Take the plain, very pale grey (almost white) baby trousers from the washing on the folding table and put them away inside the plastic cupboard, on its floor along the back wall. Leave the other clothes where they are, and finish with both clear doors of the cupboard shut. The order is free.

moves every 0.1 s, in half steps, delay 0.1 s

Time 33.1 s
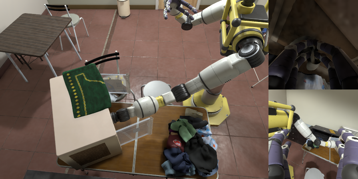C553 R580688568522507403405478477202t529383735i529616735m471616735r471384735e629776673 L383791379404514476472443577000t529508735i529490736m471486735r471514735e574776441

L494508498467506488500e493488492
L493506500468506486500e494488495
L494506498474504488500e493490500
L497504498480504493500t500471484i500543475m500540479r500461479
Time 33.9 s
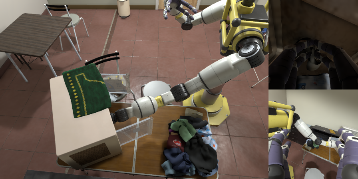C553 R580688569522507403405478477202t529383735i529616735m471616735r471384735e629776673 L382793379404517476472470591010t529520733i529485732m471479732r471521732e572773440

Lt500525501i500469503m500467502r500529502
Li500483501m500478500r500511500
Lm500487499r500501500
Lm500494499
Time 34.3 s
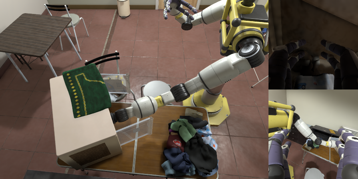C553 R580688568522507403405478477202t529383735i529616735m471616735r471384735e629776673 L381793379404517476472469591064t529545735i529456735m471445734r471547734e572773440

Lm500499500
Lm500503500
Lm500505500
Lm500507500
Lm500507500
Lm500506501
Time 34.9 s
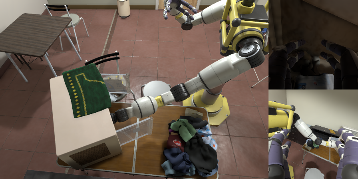C553 R580688568522507403405478477202t529383735i529616735m471616735r471384735e629776673 L381793379404517476472469591065t529545735i529455734m471449734r471545734e572773440

Lm500505501
hold
hold
hold
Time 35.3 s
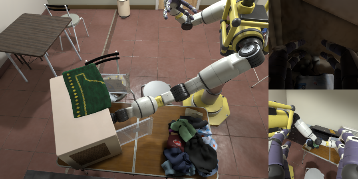C553 R580688568522507403405478477202t529383735i529616735m471616735r471384735e629776673 L381793379404517476472469591065t529545735i529455734m471455735r471545734e572773440

hold
L499498502
hold
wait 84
L502498501509500502500t500489500i500511500m500511500r500489500
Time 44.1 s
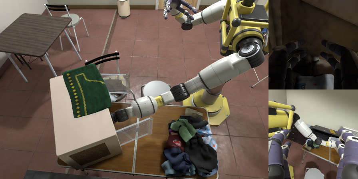C553 R580688568522507403405478477202t529383735i529616735m471616735r471384735e629776673 L381793379404517476472469591065t529545735i529455734m471455735r471545734e572772441

L503496502518498506500t500488500i500512500m500513500r500488500
L506494502527496510500t500488500i500512500m500513500r500488500
L506496505532494511500t500488500i500512500m500513500r500488500
L506494505535494513500t500488500i500512500m500513500r500488500
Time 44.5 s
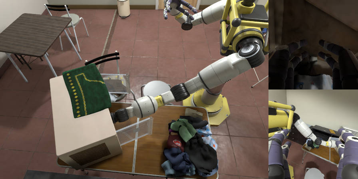C553 R580688568522507403405478477202t529383735i529616735m471616735r471384735e629776673 L382792379404516477472455585040t529533735i529467735m471468735r471533735e573774443

L505490504535494513500t500488500i500512500m500513500r500488500
L507492500535494513500t500489500i500512500m500506499r500488500
L506492502535494513500t500495500i500505500m500506499r500495500
L508494503535494513500t500496500i500505500m500504500r500495500
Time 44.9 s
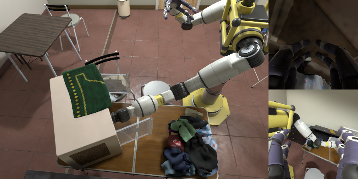C553 R580688568522507403405478477202t529383735i529616735m471616735r471384735e629776673 L384790380404513476474432568011t529518735i529481735m471481735r471519735e573775447

L506492502535492513500t500497499i500504499m500506499r500496499
L508492503535492513500t500491496i500513495m500513495r500487495
L506490505535494513500t500497499i500505498m500505498r500495498
L506492502533494512500t500502501i500499501m500498501r500501501
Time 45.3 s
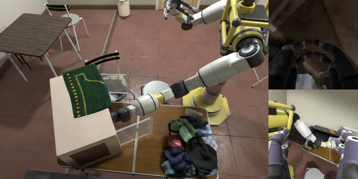C553 R580688569522507403405478477202t529383735i529616735m471616735r471384735e629776673 L385788381404510475479414547000t529512733i529489732m471489732r471512733e573775452

L509492504535494513500i500496502
L520490510533494517500
L535488513533494519500m500498501
L544492518532494521500e529538551
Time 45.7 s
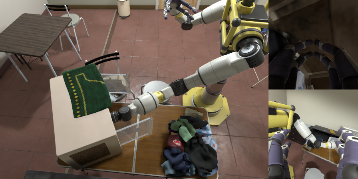C553 R580688569522507403405478477202t529383735i529616735m471616735r471384735e629776673 L389786382404506474488404523004t529515734i529485734m471486734r471515734e575778460

L547490520527494520500
L553492522523496517500
L561492522515498513500
L570494527506500509500
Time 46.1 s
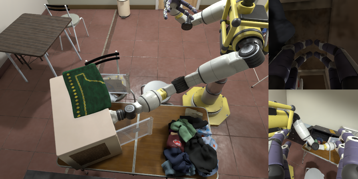C553 R580688568522507403405478477202t529383735i529616735m471616735r471384735e629776673 L399784386404500472499400503004t529515734i529485734m471485735r471515734e582785473

L574496527499502504500
L579498528496504502500
L577496527494504501500
L577500527490504500500e557536544
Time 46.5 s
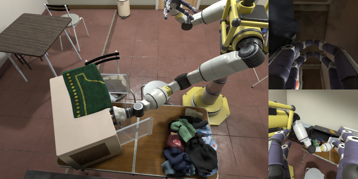C553 R580688569522507403405478477202t529383735i529616735m471616735r471384735e629776673 L413784391404498474501400502004t529515734i529485734m471485735r471515734e589790483

L578498532486504499500e561538542
L584494537476504495500
L588494540467504491500
L585492540463506490500
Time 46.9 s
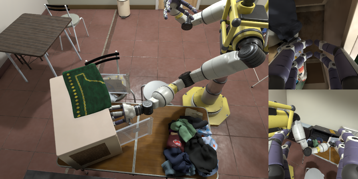C553 R580688568522507403405478477202t529383735i529616735m471616735r471384735e629776673 L433784398403500476497401514004t529515734i529485734m471485735r471515734e605799496

L585494540463506490500
L582494540463506490500
L578494540464506491500e578538512
L563494532470506493500e564530507
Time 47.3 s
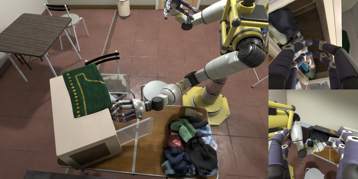C553 R580688569522507403405478477202t529383735i529616735m471616735r471384735e629776673 L450783407402503479488409539004t529515734i529485734m471485735r471515734e621806501

L545496523478504496500
L523498512
L506500505494502501500
hold
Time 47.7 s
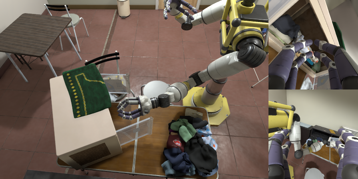C553 R580688568522507403405478477202t529383735i529616735m471616735r471384735e629776673 L459782411402504480486415551004t529515734i529485734m471485735r471515734e627809502

hold
L526496505496502499500e529516491
L558490508490502497500e564532480
L587486510482500497500e588538485
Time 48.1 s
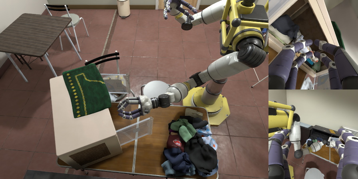C553 R580688569522507403405478477202t529383735i529616735m471616735r471384735e629776673 L460782411402504481486416552004t529515734i529485734m471485735r471515734e629810501

L601482512480500497500e597534490
L607484514480502497500e612540473
L609480513480502497500e616538467
L605484513480504497500
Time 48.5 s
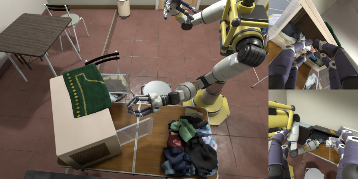C553 R580688569522507403405478477202t529383735i529616735m471616735r471384735e629776673 L483778414402505479483425564004t529515734i529485734m471485735r471515734e654818499

L599482513480504497500e618528455
L602482506480506497500e623528434
L610480499479510495500e622526418
L606478484477516491500e615528381
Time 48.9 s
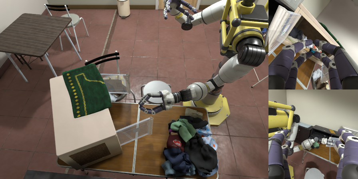C553 R580688568522507403405478477202t529383735i529616735m471616735r471384735e629776673 L505775416402506480481436574005t529515734i529485734m471485735r471515734e677823491

L604476467477524488500e608524333
L590476455479528485500e595516294
L574478453480530483500e581502279
L561480451480530483500e564484281
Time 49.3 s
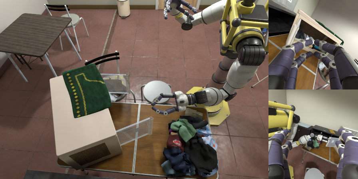C553 R580688568522507403405478477202t529383735i529616735m471616735r471384735e629776673 L526770410401513492487450585005t529515734i529485734m471485735r471515734e696826457

L554482443480528480500
L546482437479522477500
L537484430475514474500
L523490428473504473500
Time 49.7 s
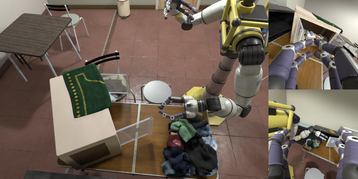C553 R580688568522507403405478477202t529383735i529616735m471616735r471384735e629776673 L537767399404528506496464593005t529515734i529485734m471485735r471515734e704818417

L509496430472496474500
L499500430470488473500
L490504433469482475500
L485504437471480476500
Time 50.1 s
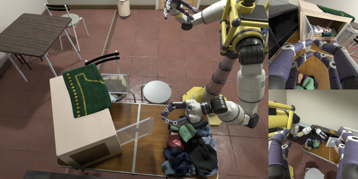C553 R580688568522507403405478477202t529383735i529616735m471616735r471384735e629776673 L539768384411545496488485598005t529515734i529485734m471485735r471515734e698810396

L483506438471480476500e439468431
L482504437471480476500
L481504439471478479500
L475506439471480479500
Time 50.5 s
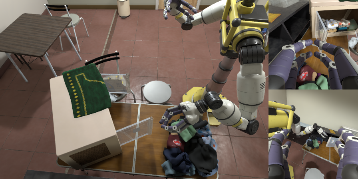C553 R580688568522507403405478477202t529383735i529616735m471616735r471384735e629776673 L536769370421556474474508596005t529515734i529485734m471485735r471515734e686802382

L458510442474482478500
L436512448479484482500e422440428
L419512465487490491500e428436429
L417512491e443434436
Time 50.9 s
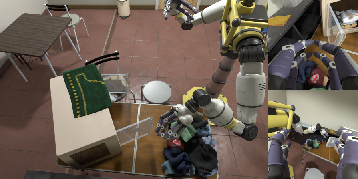C553 R580688568522507403405478477202t529383735i529616735m471616735r471384735e629776673 L528772359432559457466526590005t529515734i529485734m471485735r471515734e676794371

L432510532502502501500e456438445
L448506564504504505500e466436448
L467504585505504506500e474436451
L474504590505506506500e470432453
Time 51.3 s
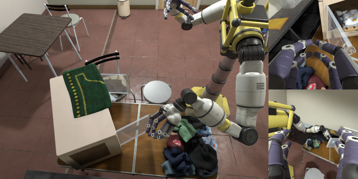C553 R580688568522507403405478477202t529383735i529616735m471616735r471384735e629776673 L513774365433559455464527589005t529515734i529485734m471485735r471515734e663777356

L468504591508508506500e458426456
L459506589509508504500e444432464
L450506582509506504500e433440476
L444504576509506504500e428446487
